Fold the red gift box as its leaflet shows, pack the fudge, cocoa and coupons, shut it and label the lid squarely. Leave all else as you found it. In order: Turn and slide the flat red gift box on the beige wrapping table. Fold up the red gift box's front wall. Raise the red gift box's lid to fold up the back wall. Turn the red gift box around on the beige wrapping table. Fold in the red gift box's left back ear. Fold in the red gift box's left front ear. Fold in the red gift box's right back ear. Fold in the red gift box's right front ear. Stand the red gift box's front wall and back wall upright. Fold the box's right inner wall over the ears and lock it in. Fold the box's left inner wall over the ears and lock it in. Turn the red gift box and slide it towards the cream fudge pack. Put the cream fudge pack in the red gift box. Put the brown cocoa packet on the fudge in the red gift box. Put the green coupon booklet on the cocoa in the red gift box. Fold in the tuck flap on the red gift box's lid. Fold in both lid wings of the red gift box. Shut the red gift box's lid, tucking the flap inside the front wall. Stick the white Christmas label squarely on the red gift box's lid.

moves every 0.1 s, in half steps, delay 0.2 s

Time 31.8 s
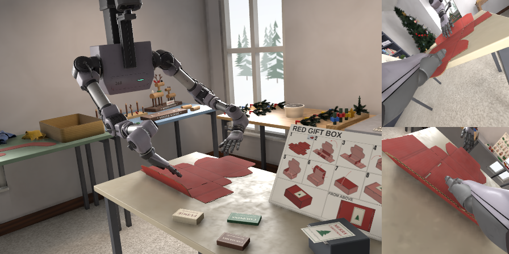C514 R450649622487599490579516560030t555604574i530643597m505653602r480645597l456623585e403594679 L542656717487595472539531587028t556396574i530360601m505347602r480355598l455377584e511586805

R498520500 L551538537
R498514500 L529552522
R501512504500500502500m500497504 L509558509
R501508504m500496505 L500540502
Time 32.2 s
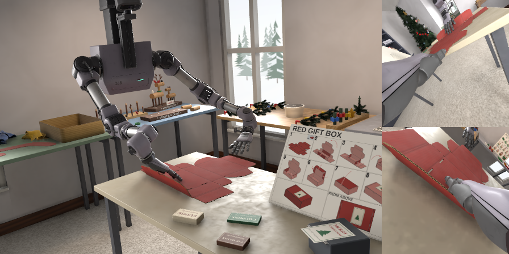C514 R450653621489599491579515560031t555604574i530643597m505657598r480645597l456623585e402594678 L553664724487595471539532586028t556396574i530360601m505347602r480355598l455377584e514588798

Rm500495506 L500516502
hold
Rm500494507
Rm500493508 L498498498
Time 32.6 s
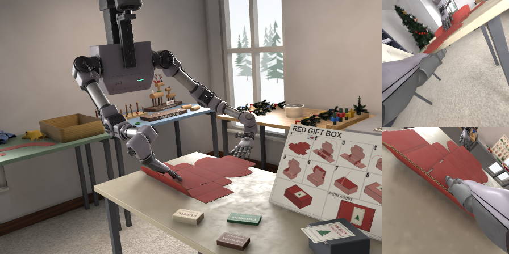C514 R450653621490599492579513560031t555604574i530643597m505656598r480645597l456623585e402594678 L553670724487595472539531586028t556396574i530360601m505347602r480355598l455377584e513590794

L484498488
Rm500492509 L468500476
L460502471
Rm500492509 L459498469500502500500
